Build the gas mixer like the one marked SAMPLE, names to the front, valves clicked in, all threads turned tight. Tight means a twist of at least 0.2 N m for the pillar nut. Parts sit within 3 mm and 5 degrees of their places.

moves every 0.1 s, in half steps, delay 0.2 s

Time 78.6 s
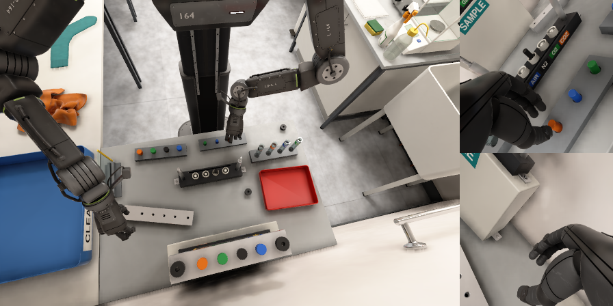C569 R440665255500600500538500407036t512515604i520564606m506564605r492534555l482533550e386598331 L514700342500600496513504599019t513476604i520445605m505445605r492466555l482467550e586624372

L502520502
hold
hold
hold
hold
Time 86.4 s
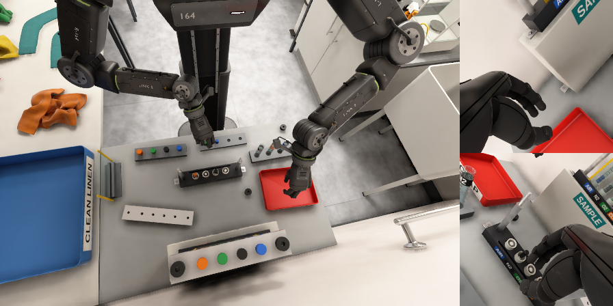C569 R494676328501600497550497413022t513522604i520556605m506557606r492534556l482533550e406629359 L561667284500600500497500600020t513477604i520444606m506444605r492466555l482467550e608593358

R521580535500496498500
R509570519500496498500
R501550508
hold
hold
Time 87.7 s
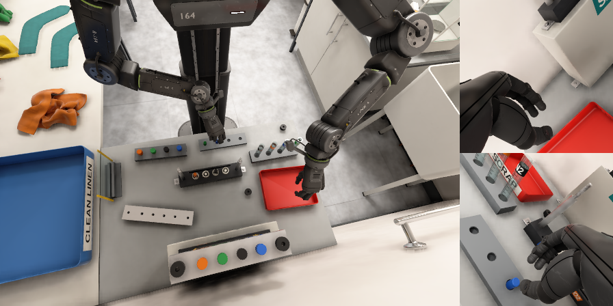C569 R502695339502600497553497416022t513522604i520556605m506557606r492534556l482533550e415633366 L568665283500600500496500600020t513477604i520444606m506444605r492466555l482467550e610590360

R498500500
hold
hold
R496514503t500502500i500498500m500498499
R497530505t500503500i500499500m500497499r500500499
R497546505t500501500i500499500r500500499e512504496
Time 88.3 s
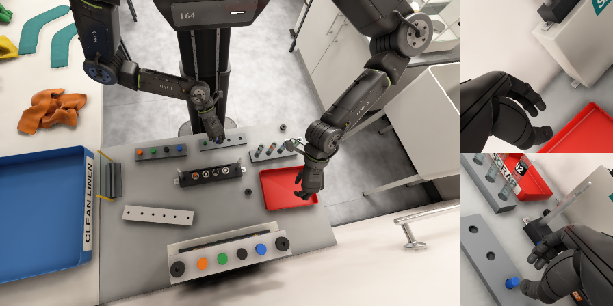C569 R502696339502600497553497416022t513522604i520556605m506557606r492534556l482533550e415633366 L567665283500600500496500600020t513477604i520444606m506444605r492466555l482467550e610590360

R497550505t500502500i500499500
R496544503t500506498i500497499m500497499r500500499l500500499
R498534502t500501500i500499500m499500500r500500501l500500501
R498520502t500498501m500501501r500500501l500500501
Ri500501501
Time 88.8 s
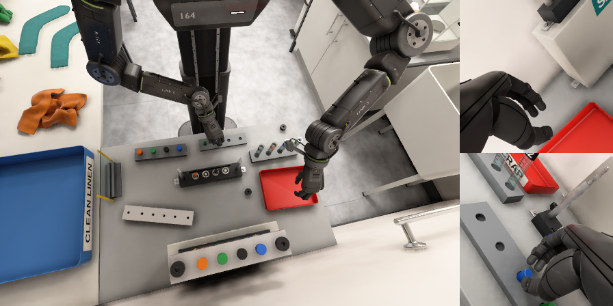C569 R501704340502600497553497416013t513527603i520554605m505553604r492534555l482533549e417634366 L568665283500600500496500600020t513477604i520444606m506444605r492466555l482467550e610590360

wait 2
R498500500
hold
Rt500506500i500494500m500494500
hold
Rt500506500i500494500m500494500
Rt500505500i500494500m500494500
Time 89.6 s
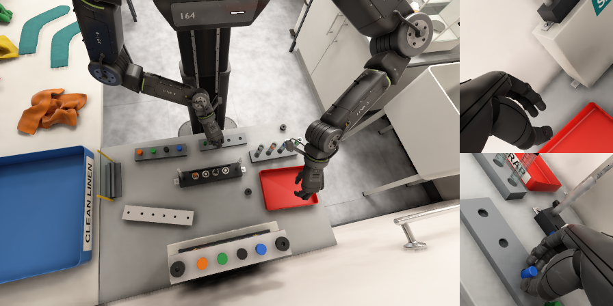C569 R501706340502600497553497416016t513525605i520553606m506553606r492534556l482533550e417634366 L567665283500600500496500600020t513477604i520444606m506444605r492466555l482467550e610590360

Rt500502499i500498499m500499499
Rt500507498i499497498m500497498r500500499l500500499
Rt501512496i499496498m499496497r500500497l500500498
Rt501514495i499494498m499494497
R498488502t501512495l501500498
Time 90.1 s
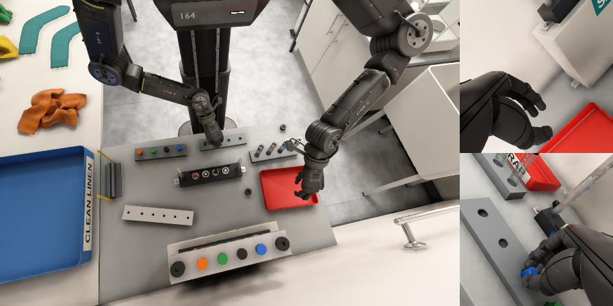C569 R501706340502600497553497416007t513529605i520548605m506548605r492534556l482533550e417634366 L568665283500600500496500600020t513477604i520444606m506444605r492466555l482467550e610590360

R498470502t501512496i498493498m500493497r500500498l501500498
R502450488t501511496r500500498
R511436462r500500498l500500498
R520434428
R528444399r500500498l500500498e518500431
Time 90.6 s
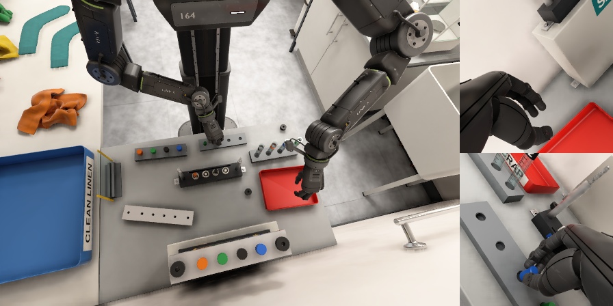C569 R501702339502600497553496416004t513531604i520547606m505548605r492534552l483533547e416634366 L568665283500600500496500600020t513477604i520444606m506444605r492466555l482467550e610590360

R534456382e531500419
R535464376e537498416
R532476384r500501498l500501499e538496426
R527494403
R518514431
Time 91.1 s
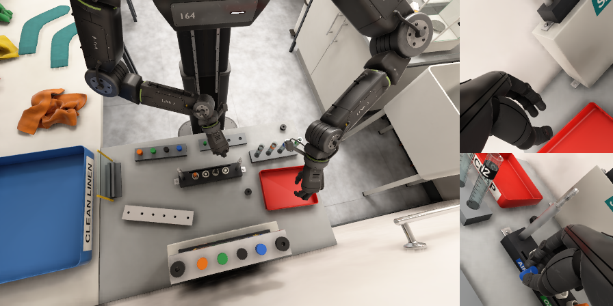C569 R507692320502600497553497416004t513531604i520547606m505548605r492534549l482533545e420634354 L567665283500600500496500600020t513477604i520444606m506444605r492466555l482467550e610590360

R510528460
R503530481t500512496r499501499l500501499 L498498502
hold
hold
hold
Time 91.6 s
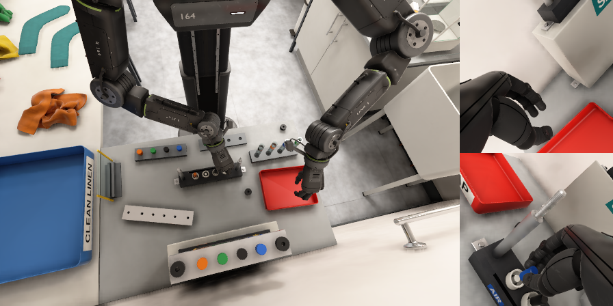C569 R511694306502600497553497416004t513531604i520547606m505548605r492535548l482534544e426634346 L568665283500600500496500600020t513477604i520444606m506444605r492466555l482467550e610590360

hold
R498500502
hold
R499504504498500498500
R499508504495500497500
R499510504
R499512504
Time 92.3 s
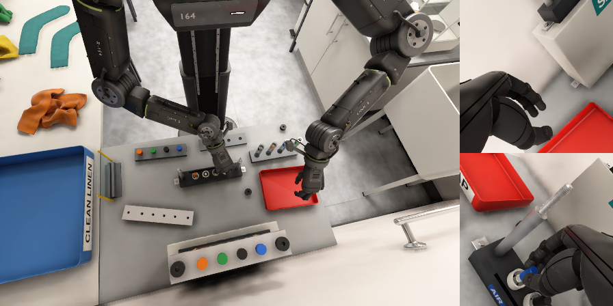C569 R511696306502600497553496416004t513531604i520547606m505548605r491535547l482535543e426634346 L568665283500600500496500600020t513477604i520444606m506444605r492466555l482467550e610590360

hold
hold
hold
hold
Rt500509497i499495498m500495498r500501500
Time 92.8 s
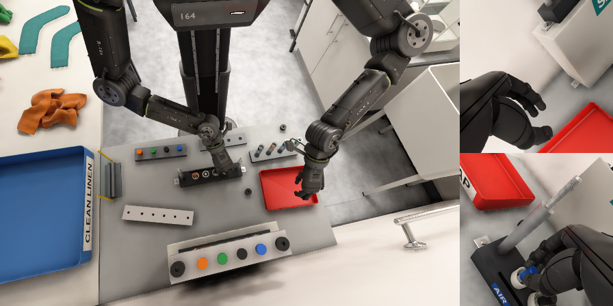C569 R511698307503600495553494416004t513531604i520547606m505548605r491535547l482535543e426634348 L568665283500600500496500600020t513477604i520444606m506444605r492466555l482467550e610590360

Rt500503499i500498499m500498499
Rt500499500i500501500m500501500r500499500
Rt500499500i500502500r500499500
Rt500498500i499502500m500502500
Rt500498500i500503500m500502500
Rt500494500i500507500m500506500r500500501l500500501
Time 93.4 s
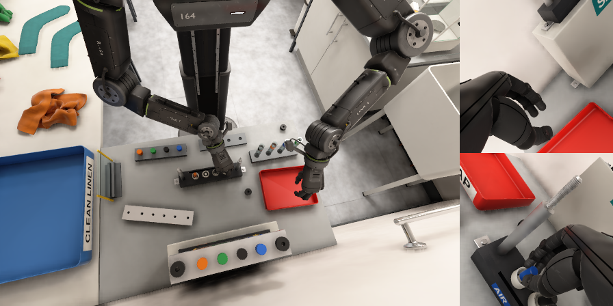C569 R511698307503600495553494416007t513529604i520548606m505549605r491535547l482535543e426634348 L568665283500600500496500600020t513477604i520444606m506444605r492466555l482467550e610590360

Rt500495500l500499503
Rr500499505l500499502
Rt500499500i500501500r500499504l501499504
R498496500l500500503
R496480503r500500502
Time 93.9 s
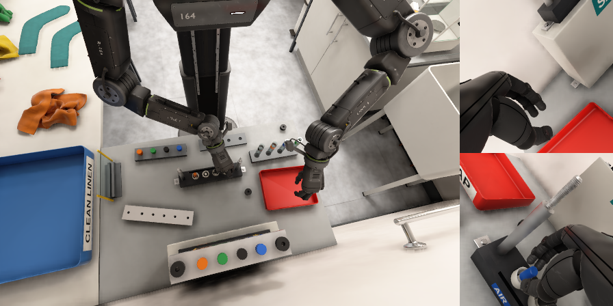C569 R511698307503600495553494416020t512523605i520556606m505555605r491534549l481534545e426634348 L568665283500600500496500600020t513477604i520444606m506444605r492466555l482467550e610590360

R493460507l500500501
R478448529r500500502l501500501
R457448555500500502500e444488520
R437462584r500500502e427484539
R422478604l500499501e419480552
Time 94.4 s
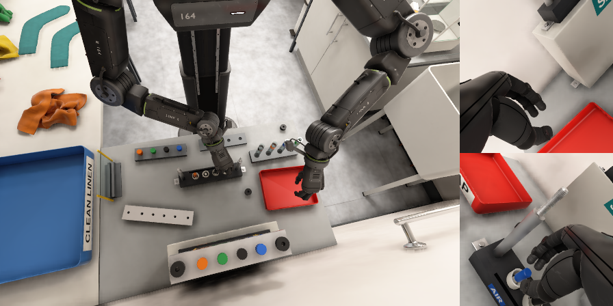C569 R510693308503600495553494416020t512523605i520556606m505556605r491534553l482534548e424634348 L568665283500600500496500600020t513477604i520444606m506444605r492466555l482467550e610590360

R417490613502500502500
R417498613
R429514597
R442528577
R465540549
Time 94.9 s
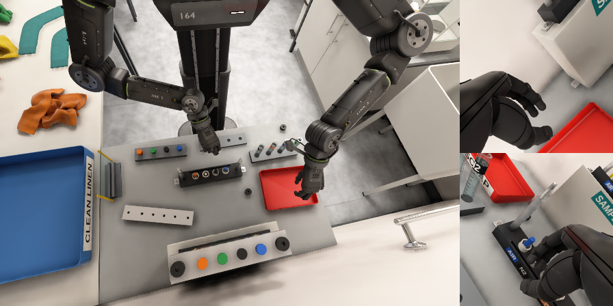C569 R496688326502600496553495416020t512523605i520556606m505556605r491534555l482533550e409630358 L567665283500600500496500600020t513477604i520444606m506444605r492466555l482467550e610590360

R480542527
R492532511
hold
hold
hold
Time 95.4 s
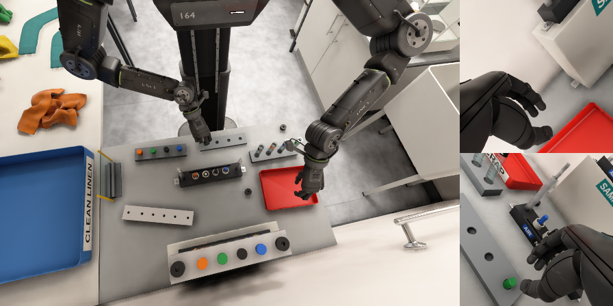C569 R489695336502600496554496416020t512523605i520556606m505556605r491534555l482533550e403628365 L567665283500600500496500600020t513477604i520444606m506444605r492466555l482467550e610590360

hold
R498514502502500502500t500501500i500499500m500499500
R499530504
R499546504e516508496
R499550504
R498544502
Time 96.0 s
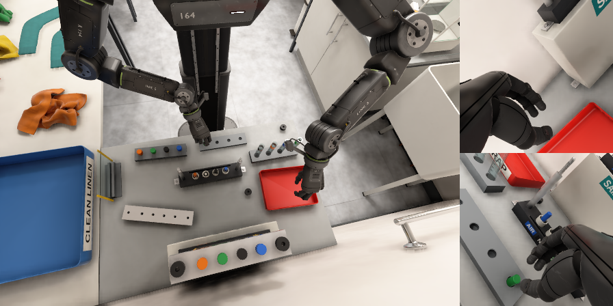C569 R488697337501600497553497416019t513524605i520555606m505555605r491534555l482533550e404628365 L567665283500600500496500600020t513477604i520444606m506444605r492466555l482467550e610590360

R500532502
R498520502
hold
hold
hold
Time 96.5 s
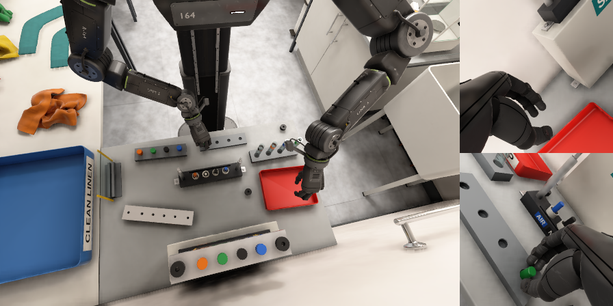C569 R489706337501600497554497416018t513524604i520555606m505555605r491534555l482533550e407630365 L568665283500600500496500600020t513477604i520444606m506444605r492466555l482467550e610590360

hold
Rt500505500i500494500m500495500
hold
Rt500505500i500494500m500494500
Rt500505500i500494500m500494500
Rt500503500i500494500m500494500
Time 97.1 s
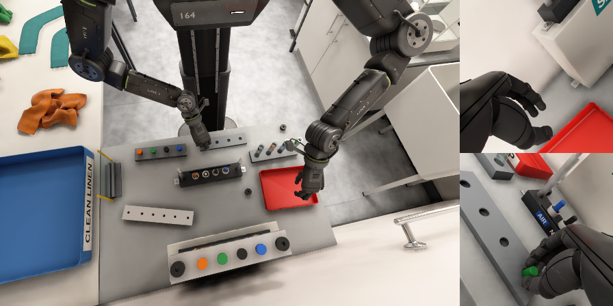C569 R488706337501600497554497416010t513528605i520550606m505551606r491534555l482533550e407630365 L567665283500600500496500600020t513477604i520444606m506444605r492466555l482467550e610590360

Rt500502499i500497499m500498499
Rt501507497i499497498m500497497r500500499
Rt501512496i499496498m499495497r500500498l501500498
Rt501514496i498495498m499494497
Rt501510497i499495498r500500497
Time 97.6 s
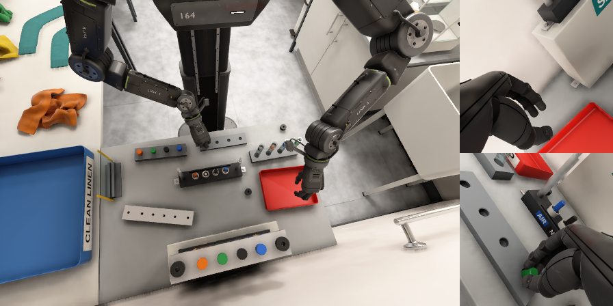C569 R488706337501600497554497416006t513529604i520546606m506548605r492534555l482533550e407630365 L568665283500600500496500600020t513477604i520444606m506444605r492466555l482467550e610590360

R500488500t500507498i499496498m500495498l501500498
R500470500r500500498
R500450484r500500498l500500498
R502436459r500500498l500500498
R503436425
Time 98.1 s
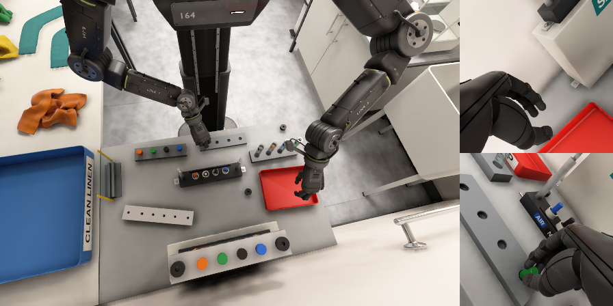C569 R489704337501600497554497416005t513530604i520547605m505548606r492534552l483533547e407630365 L568665283500600500496500600020t513477604i520444606m506444605r492466555l482467550e610590360

R507444396r500501498l500501498e498490428
R509456378e504490417
R510464369e512488413
R509476380e516490425
R508494398500500498500r500501499l500501499
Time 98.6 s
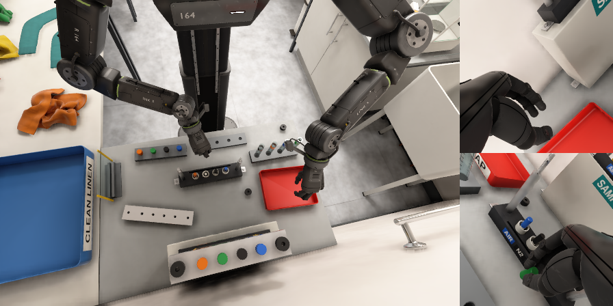C569 R490693320501600497554497416005t513530604i520547605m505548606r492534549l482534544e405627356 L567665283500600500496500600020t513477604i520444606m506444605r492466555l482467550e610590360

R506514426
R504528457
R501530482t500509497m500494497r500501499
Rt501510497i499495499m500493497
R498510500
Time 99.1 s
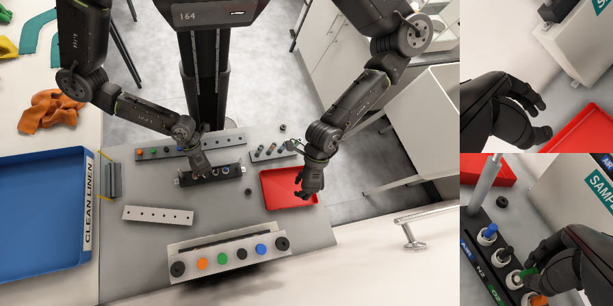C569 R491694302502600498554497416005t513530604i520547605m505548606r492535548l482535543e409627344 L567665283500600500496500600020t513477604i520444606m506444605r492466555l482467550e610590360

hold
hold
hold
R500500502500500502500
R502502502501500508500
R502506502504500514500
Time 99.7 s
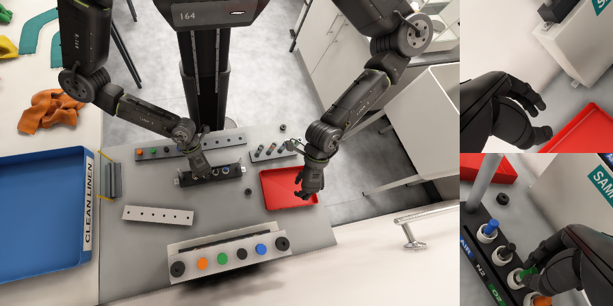C569 R491696302502600497554497416004t513530604i520546606m506548606r492536547l482535543e410627345 L567665283500600500496500600020t513477604i520444606m506444605r492466555l482467550e610590360

R502510502
R500510502501500508500
R500508502
hold
hold
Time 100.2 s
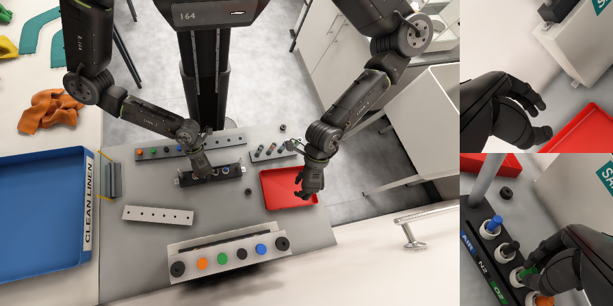C569 R492697302496600499554501416004t513530604i520546606m506548606r492536547l482535543e412628343 L568665283500600500496500600020t513477604i520444606m506444605r492466555l482467550e610590360

hold
Rt500508498i499497499m499495498
Rt500503499i500499499m500498499
Rt500499500i500501500m500501500
Rt500499500i500501500
Rt500498500i500502500m500502500
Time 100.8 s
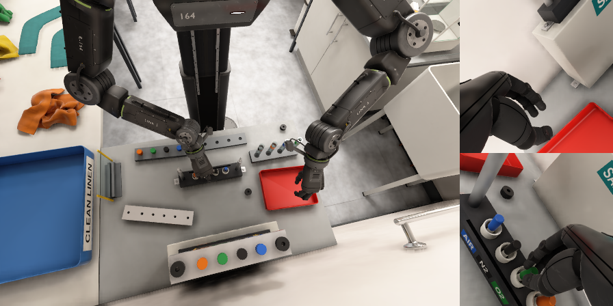C569 R492698302495600499554501416006t513529605i521547606m505549606r492536547l482535543e413628344 L568665283500600500496500600020t513477604i520444606m506444605r492466555l482467550e610590360

Rt500498500i500503500m500503500
Rt500494500i500508500m500506500r500499501l500500501
Rr500499504l501498502
Rt500497500i499505500r500499503l500498504
Rr500499506l500499503
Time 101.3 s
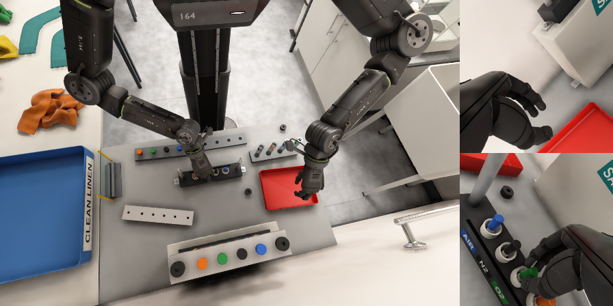C569 R492698302495600499554501416016t513525605i521553606m506554606r492535548l482535543e413628344 L567665283500600500496500600020t513477604i520444606m506444605r492466555l482467550e610590360

R498496502
R498480502500496500500l500500501
R496458503500494500500r500500502l500500501
R492426501502484498500l500500501
R482402501501474496500l500500501e442450460
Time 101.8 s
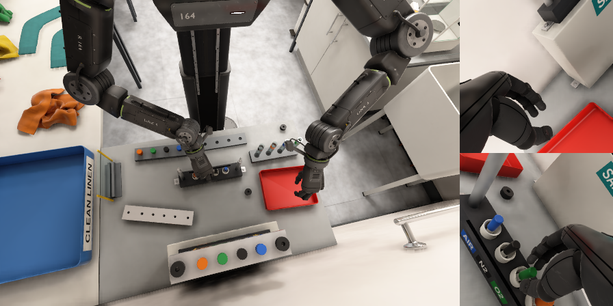C569 R492696302495600499554501416020t513523605i520556606m506556606r492534554l482533547e412628343 L568665283500600500496500600020t513477604i520444606m506444605r492466555l482467550e610590360

R463386497503464493500l501500503e420426451
R443382496503458493500e404404451
R418390493503456493500e391384461
R404406495503456493500
R423436497503468495500
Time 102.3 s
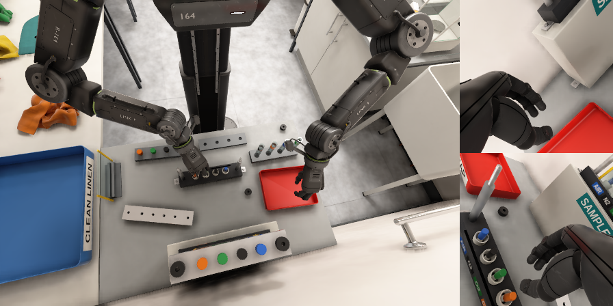C569 R486677301498600499570500429020t513523605i520556606m506556606r492534555l482533550e400618337 L568665283500600500496500600020t513477604i520444606m506444605r492466555l482467550e610590360

hold
R484486500502494498500
R496496501
hold
hold
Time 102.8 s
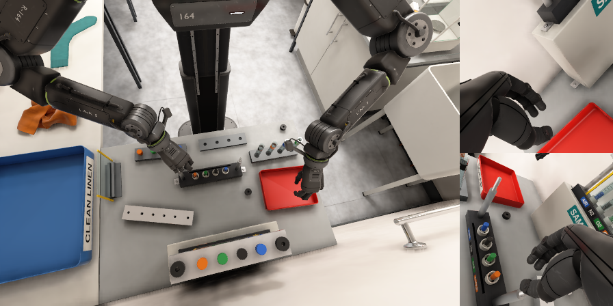C569 R475667301501600501581499442020t513523605i520556606m506556606r492534555l482533550e386601334 L567665283500600500496500600020t513477604i520444606m506444605r492466555l482467550e610590360

R498500502e501510510
Re504528528
Re507546550
Re513558565
Re521566574
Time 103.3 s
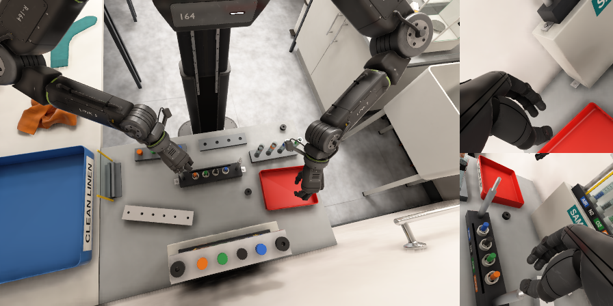C569 R475667301501600501581499442020t513523605i520556606m506556606r492534555l482533550e386602335 L567665283500600500496500600020t513477604i520444606m506444605r492466555l482467550e610590360

Re530570581
Re540574585
Re553576591
Re566578594
Re573570589
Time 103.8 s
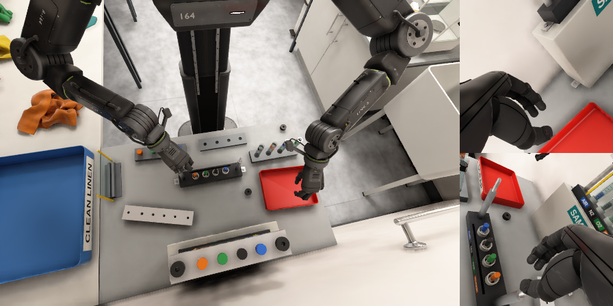C569 R475666301502600501581499442020t513523605i520556606m506556606r492534555l482533550e390614349 L567665283500600500496500600020t513477604i520444606m506444605r492466555l482467550e610590360

hold
hold
hold
hold
hold
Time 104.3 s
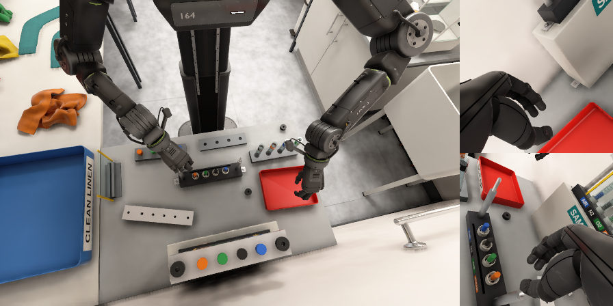C569 R475667301502600501581499442020t513523605i520556606m506556606r492534555l482533550e401626364 L568665283500600500496500600020t513477604i520444606m506444605r492466555l482467550e610590360

hold
R455488498500486498500e458470492
R412476494502472498500e414432480
R374468492503460495500e385396472
R361468487505456495500e387382470
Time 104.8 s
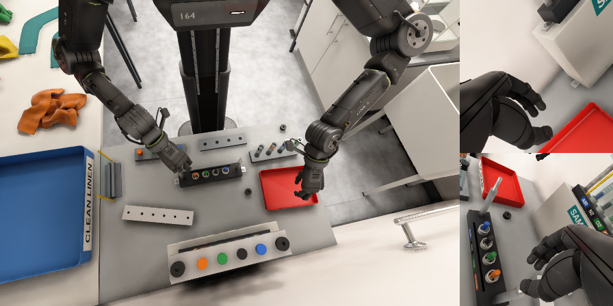C569 R472666300501600501583499444020t513523605i520556606m506556606r492534555l482533550e400626364 L568665283500600500496500600020t513477604i520444606m506444605r492466555l482467550e610590360

R355476488505456493500e404382475
R357482486505456495500e426396478
R359490486505456495500e449420483
R359496486505456495500e469446484
R359506488507456495500
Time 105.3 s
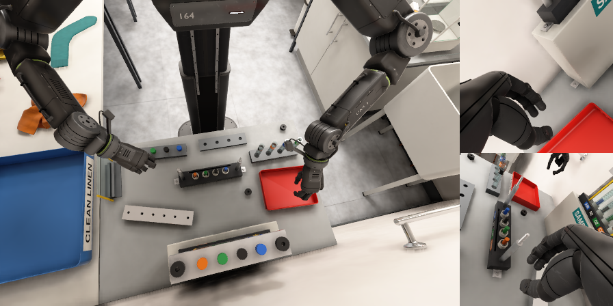C569 R444662298504600505596498472020t513523605i520556606m506556606r492534555l482533550e379604360 L567665283500600500496500600020t513477604i520444606m506444605r492466555l482467550e610590360

R359512490507454495500e492474471
R363518491508454497500e494470454
R367520491508456497500e498468442
R386530492506462499500e506482441
R410540495506468499500e516500443
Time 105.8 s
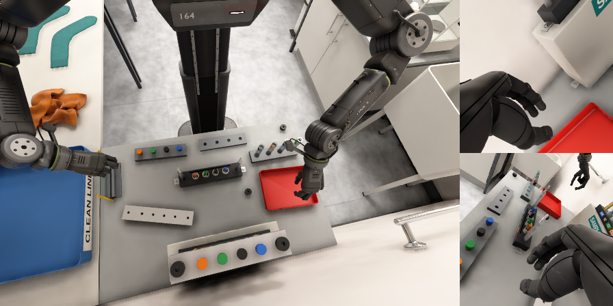C569 R416663295505599510600495502020t513523605i520556606m506556606r492534555l482533550e375595355 L567665283500600500496500600020t513477604i520444606m506444605r492466555l482467550e610590360

R443546500504474501500e522514452
R472546502504482501500e523520462
R490534503502488502500e517516475
hold
R500506502500498502500
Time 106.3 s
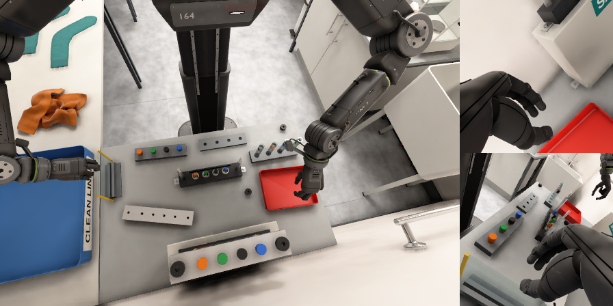C569 R401671294504599515598493521020t513523605i520556606m506556606r492534555l482533550e377594345 L567665283500600500496500600020t513477604i520444606m506444605r492466555l482467550e610590360

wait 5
R503498504
hold
R503498504
hold
hold
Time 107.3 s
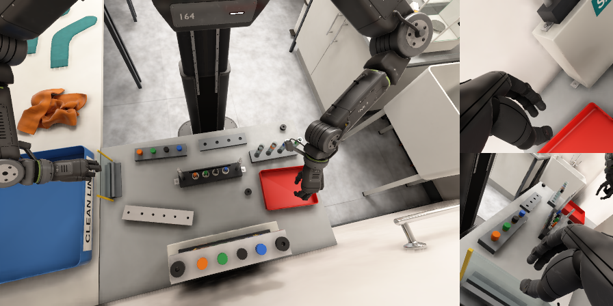C569 R401673294503599515597494523020t513523605i520556606m506556606r492534555l482533550e378595344 L567665283500600500496500600020t513477604i520444606m506444605r492466555l482467550e610590360

R503514504i500499500
R503530504e512512488
R503544504e518516481
R502548502e519516477
R502544502e519516479
R500532502e516514484
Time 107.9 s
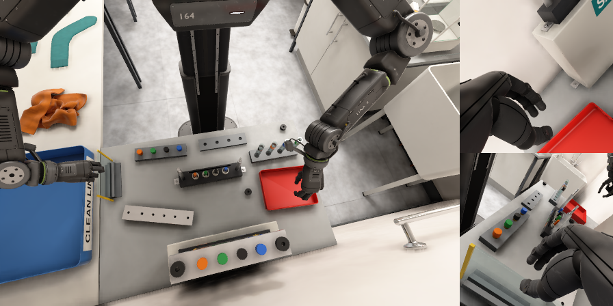C569 R401678294503599515597494522020t513523605i520555606m506556606r492534555l482533550e379597342 L567665283500600500496500600020t513477604i520444606m506444605r492466555l482467550e610590360

R500518502e511508490
hold
R500502502
hold
hold
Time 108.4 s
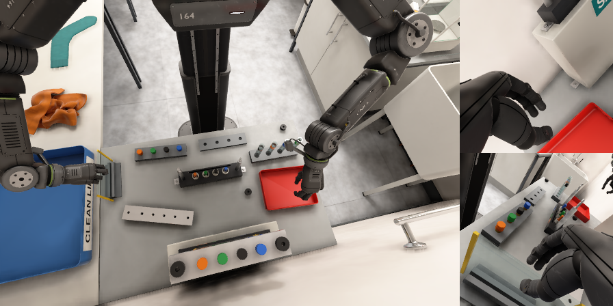C569 R401683294503599515597494522020t513523605i520555606m506556606r492534555l482533550e382599339 L567665283500600500496500600020t513477604i520444606m506444605r492466555l482467550e610590360

hold
Rt500506500i500494500m500494500
hold
Rt500506500i500494500m500493500
Rt500505499i500493499m500493499
Rt500505500i500494500m500493500
Rt500505500i500494500m500494500
